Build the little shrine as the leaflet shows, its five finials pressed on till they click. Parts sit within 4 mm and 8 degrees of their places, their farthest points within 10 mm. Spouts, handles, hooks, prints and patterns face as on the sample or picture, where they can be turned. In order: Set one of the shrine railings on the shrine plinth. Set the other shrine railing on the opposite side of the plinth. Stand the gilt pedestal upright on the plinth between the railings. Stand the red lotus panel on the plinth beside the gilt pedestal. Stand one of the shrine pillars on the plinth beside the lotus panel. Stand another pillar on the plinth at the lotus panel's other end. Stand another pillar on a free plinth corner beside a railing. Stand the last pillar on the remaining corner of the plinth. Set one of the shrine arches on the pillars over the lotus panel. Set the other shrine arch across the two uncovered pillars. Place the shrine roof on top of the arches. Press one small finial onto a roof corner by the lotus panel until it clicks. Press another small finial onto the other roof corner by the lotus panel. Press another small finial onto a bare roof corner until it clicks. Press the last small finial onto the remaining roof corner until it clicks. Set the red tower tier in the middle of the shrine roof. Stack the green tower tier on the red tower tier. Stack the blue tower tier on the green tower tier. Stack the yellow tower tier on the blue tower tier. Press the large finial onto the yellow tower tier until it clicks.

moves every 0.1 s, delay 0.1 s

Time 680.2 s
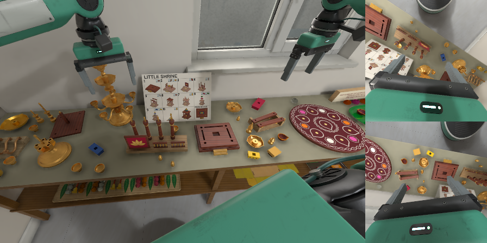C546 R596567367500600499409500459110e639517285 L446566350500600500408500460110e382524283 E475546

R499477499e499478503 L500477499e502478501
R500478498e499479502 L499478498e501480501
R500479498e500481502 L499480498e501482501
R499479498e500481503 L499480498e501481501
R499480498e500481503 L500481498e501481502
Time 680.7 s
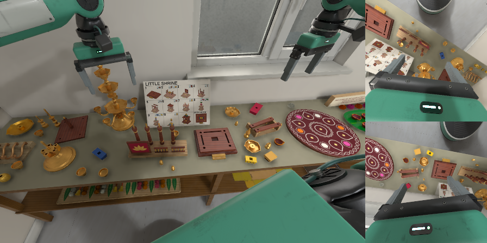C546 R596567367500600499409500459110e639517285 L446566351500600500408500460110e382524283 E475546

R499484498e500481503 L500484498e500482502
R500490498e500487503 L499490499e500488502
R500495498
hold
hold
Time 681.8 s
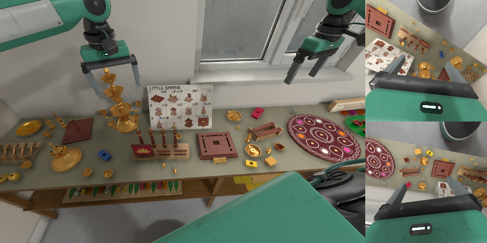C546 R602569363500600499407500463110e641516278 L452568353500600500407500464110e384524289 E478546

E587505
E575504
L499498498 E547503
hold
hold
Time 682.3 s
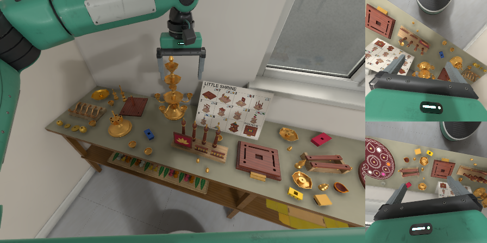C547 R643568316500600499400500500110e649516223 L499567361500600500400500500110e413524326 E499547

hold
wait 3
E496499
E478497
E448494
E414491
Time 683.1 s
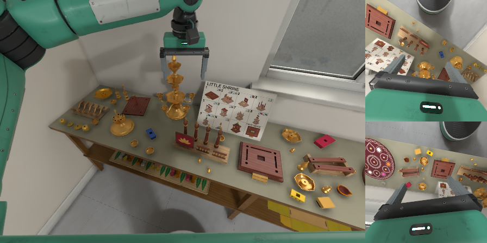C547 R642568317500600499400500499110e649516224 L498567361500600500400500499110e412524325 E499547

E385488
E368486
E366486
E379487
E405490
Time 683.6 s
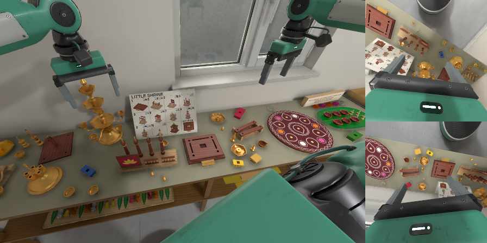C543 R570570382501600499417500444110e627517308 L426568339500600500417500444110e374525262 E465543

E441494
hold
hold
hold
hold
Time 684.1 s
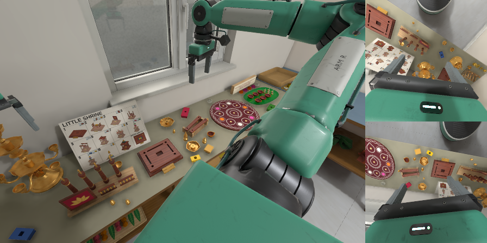C541 R516570397501600499440500420110e594518346 L394569310500600500440500420110e370526219 E446541

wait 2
E501500
E515502
E542504
E576508
E607511
E628514
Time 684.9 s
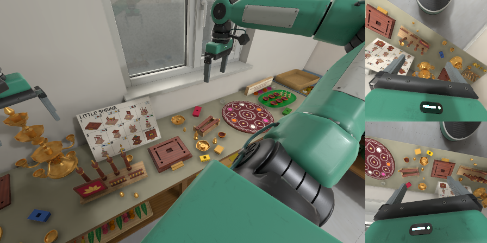C542 R539570393501600499430500429110e610517332 L406569323500600500429500429110e370525237 E454542

E635514
E627513
E605511
E571507
hold
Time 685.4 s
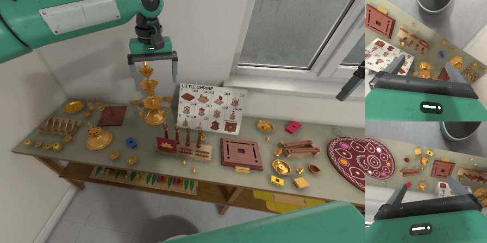C546 R632569332500600499401500488110e649516240 L484567360500600500401500489110e403524315 E492546

hold
hold
hold
hold
hold
L499502499500500500469
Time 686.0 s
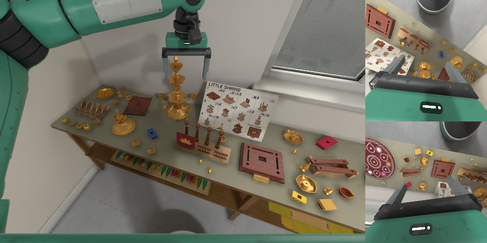C547 R644568314500600499400500501110e649516220 L502567361500600500400500502110e415524327 E500547

L503512499501502500500
L507524500503503500500
L511537501504505499500
R499499499 L513545501504506499500e509520508
L513549501504506500500
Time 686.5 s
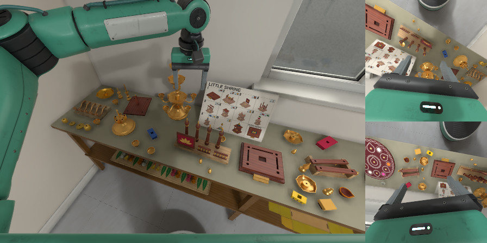C547 R644568314500600499400500501110e649516220 L506580362500600504400500508079e416529329 E500547

L514548502504506500500
L515548501505506499500
L514548501505506499500e511523506
L514548501504506499500e514524506
L514548502504506499500e514525505
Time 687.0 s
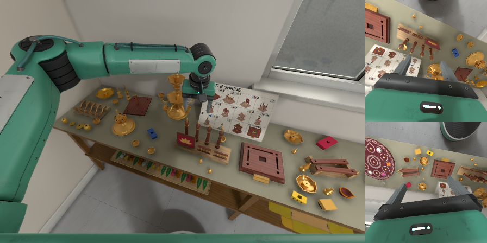C547 R644568314500600499400500501110e649516220 L514607363502599512402499519079e422541333 E500547

L514548502505506498500e513525504
L515547501505506498500
L515547501504506499500
L515548501504507499500
L514548502505507498500e516529500
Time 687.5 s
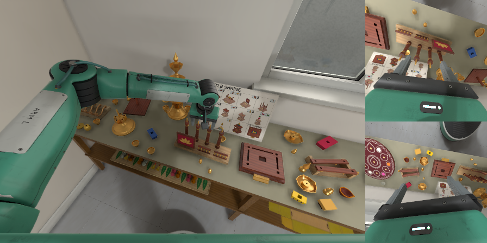C547 R644568314500600499400500501110e649516220 L523634364506598518405500530079e429555335 E500547

L514546501505506498500e516526499
L511537500503505498500e516522499
L508527500502503499500
L504512501
hold
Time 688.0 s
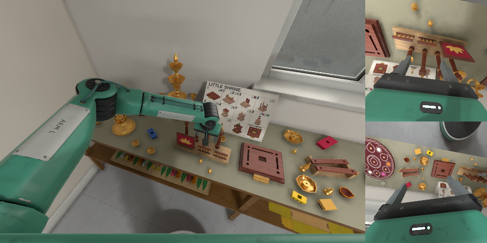C547 R644568314500600499400500501110e648516220 L529654365510597523408500539079e437568334 E500547

L498499499
hold
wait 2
L498498499
L498498498
hold
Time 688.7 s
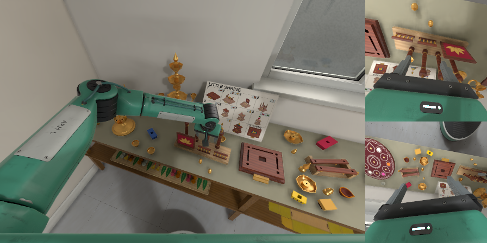C547 R644568314500600499400500501110e648516220 L529654365510597524408500539079e437569334 E500547

hold
hold
L500510500501501500500
L500523500501502500500
L500533500
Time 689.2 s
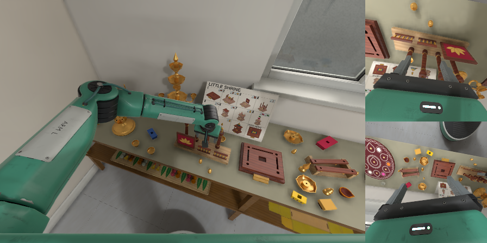C547 R644568314500600499400500501110e648516220 L529658365510597524408500540079e437570334 E500547

L500537500e508523495
L499539499e511522495
L499536499
L499526499
L499515498
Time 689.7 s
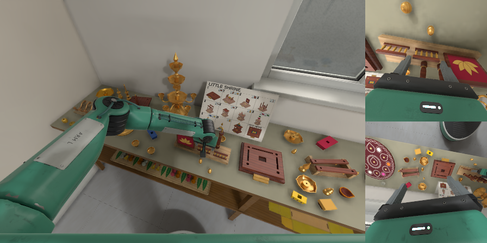C547 R644568314500600499400500501110e648516220 L529677365510597524408500540079e442582332 E500547

L499506499
hold
hold
L499498499500500500460
L499499499500500500460
L499499499500500499460
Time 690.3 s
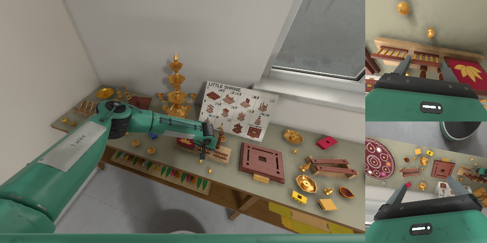C547 R644568314500600499400500501110e648516220 L529680365510597524408500540073e442585331 E500547

L499499499500500499490
L499499499500500500490
L499499499500500500490
hold
hold
hold
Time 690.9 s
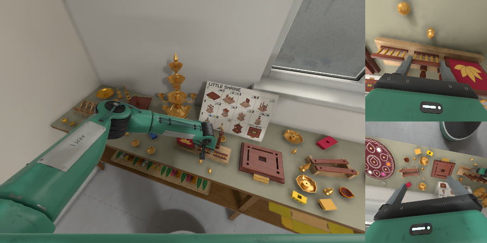C547 R644568314500600499400500501110e648516220 L529680365511597524408500540073e442585331 E500547

hold
L500494499
L500488499
L499481499
L499475499
L498465499500501500500e494478505
L497457496e492471506
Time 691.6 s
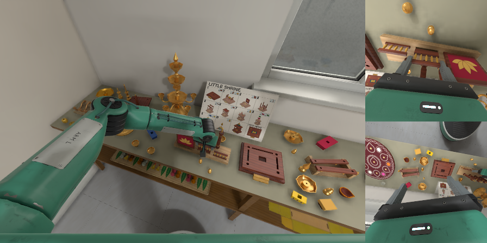C547 R644568314500600499400500501110e648516220 L529673365511596524408500540073e440581332 E500547

L491453489500504500500e485469506
L484457481500509500500
L475469472500514500500
L468483464500517500500
L465494460499518500500e462490496
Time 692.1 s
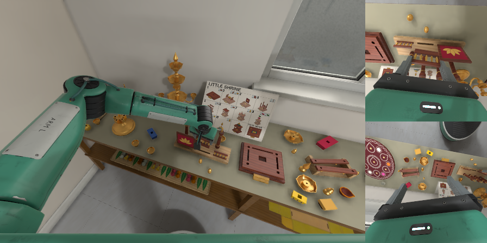C547 R644568314500600499400500501110e648516220 L523651358514596523415500552073e428565335 E500547

L466499460499519500500e464492494
Re501500503 L466501459500519500500e465493493
L465502459500519501500
L464502463499519501500
L463500470499519500500
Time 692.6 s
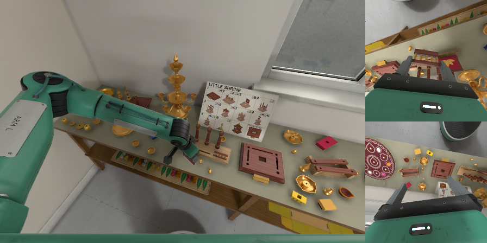C547 R644569314500600499400500501110e649516221 L504651337521596517438500578073e407561332 E500547

Re500500503 L461502478500518500500e463491486
L459501487500518500500e465487484
L457500497500519500500e462484481
L454500505500519500500
L453501512500518500500
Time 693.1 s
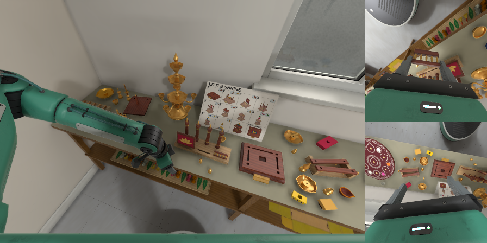C547 R644568314500600499400500501110e649516221 L483651328525596508469500595073e386555323 E500547

L452501516500518500500e462500473
L452501517500519501500e463506472
L451501517500519501500e469502474
L451501517500519500500e476500477
L454500516500519500500e479501479
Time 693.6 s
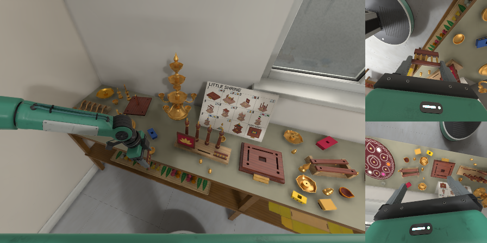C547 R644568314500600499400500501110e649516221 L458652337526596499503500600073e366554309 E500547

L462500512500515500500e485502484
L472500509501511500500e491499490
L485501504e498500497
L495500501e499501499
L500498500500501500500
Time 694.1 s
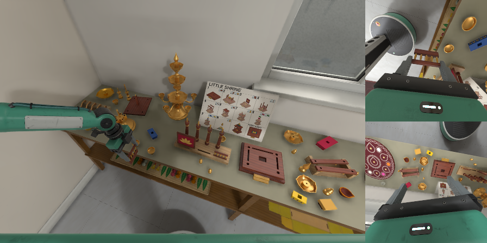C547 R644568314500600499400500501110e649516221 L440652343526596493526500596073e359553301 E500547

hold
hold
L499500499
hold
hold
L500500499
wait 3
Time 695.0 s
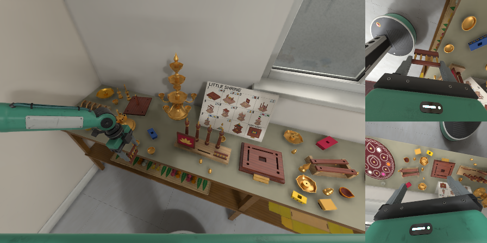C547 R644568314500600499400500501110e649516221 L440653344526596493527500596073e359554301 E500547

B500498500
B500493499
B500486499
B499478498
B499470498
B499463497
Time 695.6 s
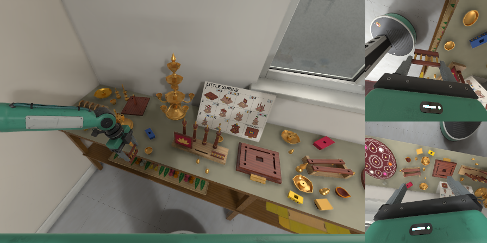C547 R645568314501600499400501501110e650516220 L441653343526596493527500596073e360554301 E500547

B499456497
B498450496
B498445496
B498441495
B498437495
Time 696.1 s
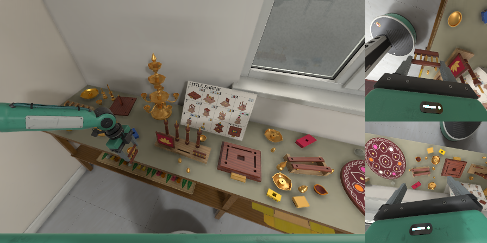C547 R644568314500600499400500501110e650516220 L441653343526596493527500596073e360554301 E500547

B498434495
B498431495
B498429494
B498429494
B498429494
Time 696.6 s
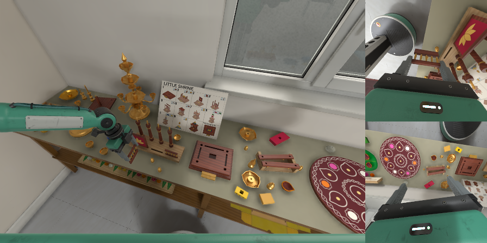C547 R644568314500600499400500501110e649516221 L440653344526596493527500596073e359554301 E500547

B498430494
B498432495
B498435495
L498500499 B498437495
B498442495
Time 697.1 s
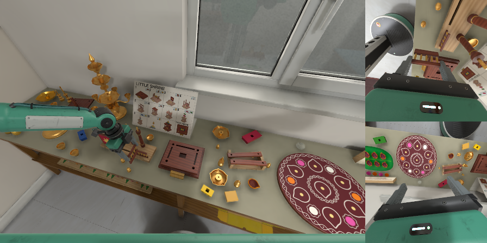C547 R644568314500600499400500501110e649516221 L440653344526596493527500596073e358554301 E500547

B498447496
B498453496
B499458497
B499465497
B499473498
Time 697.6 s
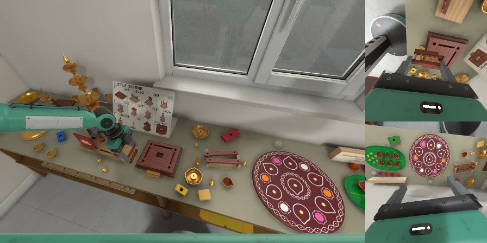C547 R644568314500600499400500501110e648516221 L440653344526596493527500596073e358554301 E500547

B500480499
B500487499
hold
hold
hold
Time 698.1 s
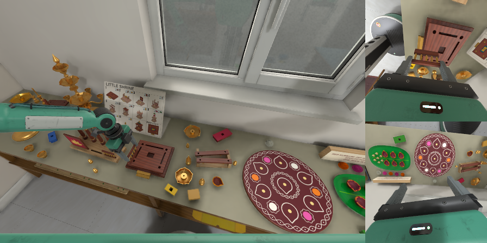C547 R644569314500600499400500501110e648516221 L440653344526596493527500596073e358554301 E500547

hold
hold
hold
hold
hold
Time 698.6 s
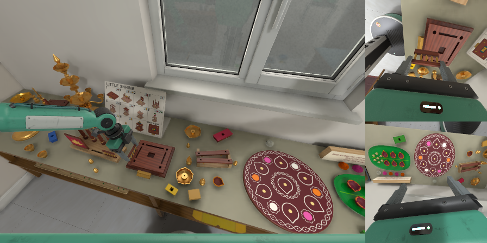C547 R644568314500600499400500501110e649516221 L440653344526596493527500596073e359554301 E500547

hold
L498506506
L498513515
L498519522
L498523526
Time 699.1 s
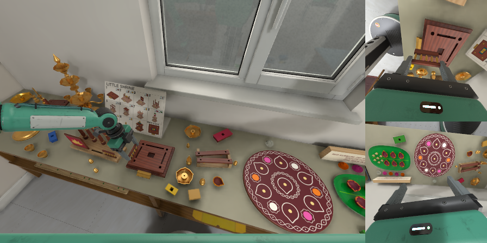C547 R644568314500600499400500501110e649516221 L440656347526596492527500596073e361556303 E500547

L497525528501499500500
L497524527e518513517
L497519522e516511514
L498513515501500501500e511509509
L499506507e506508504
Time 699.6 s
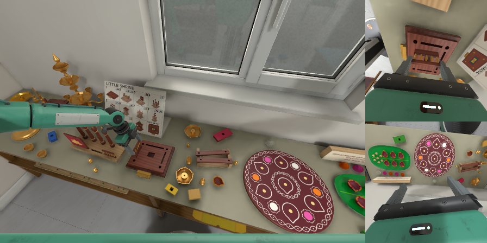C547 R644568314500600499400500501110e649516220 L439668361526596493527500596073e369563310 E500547

L499502501e503505502
Le501500501
hold
L500498500
hold
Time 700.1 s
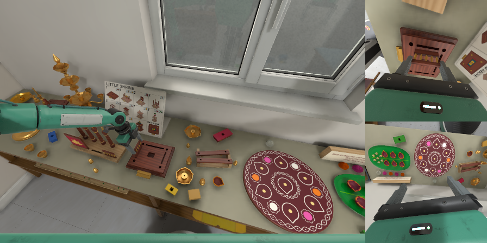C547 R644568314500600499400500501110e649516221 L439670363525597494527499596073e370565312 E500547

hold
L497505500
L495510502500501500500
L496510501
L498506500
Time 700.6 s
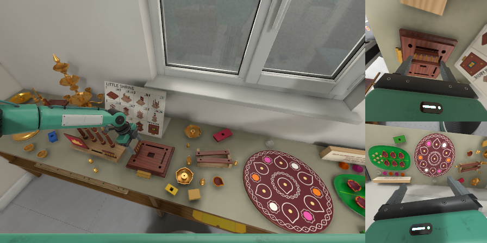C547 R644568314500600499400500501110e649516221 L438672364525597493527500596073e370567312 E500547

L499504499
L499504499
hold
hold
hold
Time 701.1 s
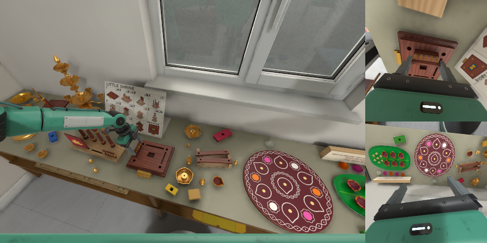C547 R644568314500600499400500501110e649516221 L438675364525597493527500596073e371568312 E500547

hold
hold
hold
hold
L500498499
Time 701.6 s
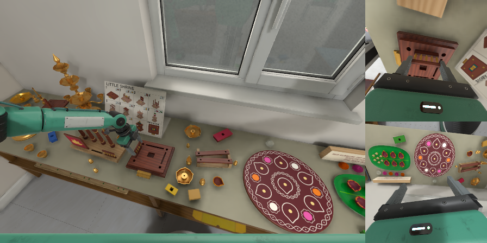C547 R644568314500600499400500501110e649516221 L438675364525597493527500596073e371568312 E500547

hold
hold
hold
L499502499
L499505499
L499508499
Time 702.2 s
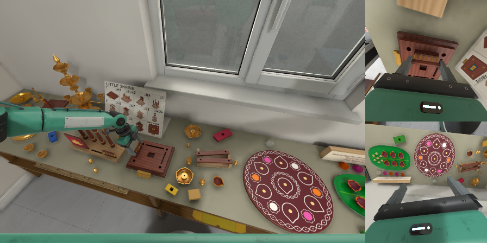C547 R644568314500600499400500501110e649516220 L438676364525597493527500596073e371568312 E500547

L499508499
L499505499
hold
hold
hold
L500501499
